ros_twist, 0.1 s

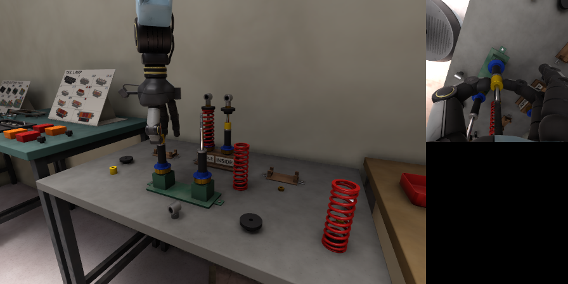R 655 127 156, 2 2 -100, 94 35 2, 18, tips 0 -22 157, 30 94 176, 0 19 160, -30 95 176. Camera 141 -244 343, 89 35 -30, 37 -93 0

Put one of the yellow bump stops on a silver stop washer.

twist: {linear: {x: 0.000, y: 0.000, z: 0.000}, angular: {x: 0.00, y: 0.00, z: 0.04}}
gripper: {position: 0.017}
thumb: {thumb_x: 0.000, thumb_y: -0.020, thumb_z: 0.005}
index: {index_x: 0.000, index_y: 0.000, index_z: 0.000}
middle: {middle_x: 0.000, middle_y: 0.031, middle_z: 0.011}
ring: {ring_x: 0.000, ring_y: 0.000, ring_z: 0.000}
